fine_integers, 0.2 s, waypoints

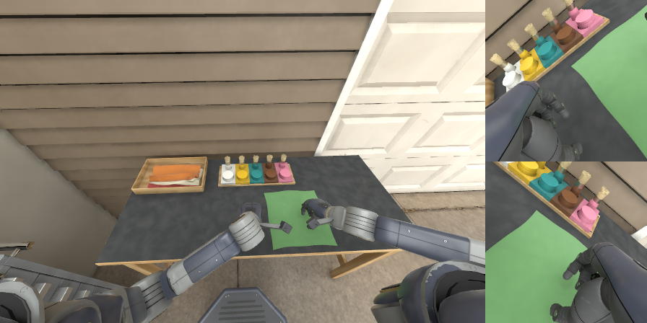R 380 -263 65, -2 8 -100, 99 10 -1, 23, tips 15 20 124, 15 74 125, 6 43 74, -10 40 66, -21 39 60. L 372 -65 65, -2 -8 -100, -99 10 1, 23, tips 15 -20 124, 15 -74 125, 7 -43 74, -10 -40 66, -22 -39 60. Base. Camera 112 -6 672, 70 -3 -72, -4 -100 0
37955,-26327,6485,-20541,-22794,-700,2334,1473,2012,12446,1524,7377,12538,580,4315,7377,-1020,3989,6612,-2107,3930,5966,37221,-6457,6510,20556,-22793,767,2335,1499,-2012,12430,1515,-7367,12542,663,-4328,7384,-1004,-4022,6608,-2159,-3873,5991,0,0,0

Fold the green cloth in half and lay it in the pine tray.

37997,-26324,6530,-20551,-22810,-837,2292,1485,2008,12448,1464,7345,12533,571,4317,7390,-1025,3988,6604,-2076,3932,5985,37262,-6469,6517,20561,-22829,947,2313,1511,-1989,12431,1514,-7336,12540,661,-4328,7395,-1005,-4020,6617,-2137,-3876,5999,-1920,-4461,13
